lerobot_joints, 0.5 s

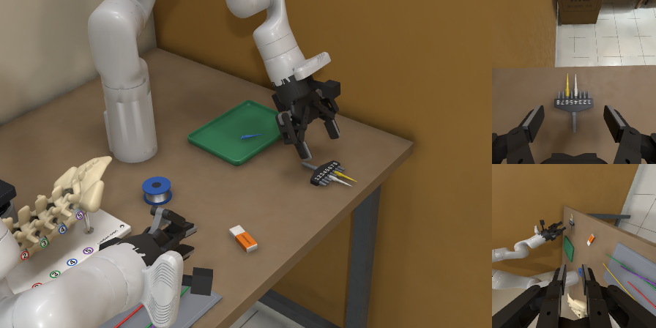R joints 7 45 1 104 -74 73 58, 467 -3 991, -16 90 -40, 7 -40 -92, 24. L joints -21 31 19 143 -118 33 158, 422 464 870, 50 -5 -86, -10 -99 -1, 85. Camera 965 -546 1640, -47 66 -58, 83 56 -3
{"right_j1.pos": 6.7, "right_j2.pos": 44.7, "right_j3.pos": 1.2, "right_j4.pos": 104.4, "right_j5.pos": -74.5, "right_j6.pos": 72.5, "right_j7.pos": 57.6, "right_grip.pos": 28, "left_j1.pos": -21.3, "left_j2.pos": 31.1, "left_j3.pos": 19.0, "left_j4.pos": 142.5, "left_j5.pos": -118.0, "left_j6.pos": 33.2, "left_j7.pos": 157.7, "left_grip.pos": 100}

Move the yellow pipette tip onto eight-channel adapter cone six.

{"right_j1.pos": 6.7, "right_j2.pos": 44.6, "right_j3.pos": 1.2, "right_j4.pos": 104.4, "right_j5.pos": -74.5, "right_j6.pos": 72.5, "right_j7.pos": 57.6, "right_grip.pos": 28, "left_j1.pos": -29.5, "left_j2.pos": 18.1, "left_j3.pos": 10.1, "left_j4.pos": 140.5, "left_j5.pos": -92.5, "left_j6.pos": 23.4, "left_j7.pos": 132.4, "left_grip.pos": 100}
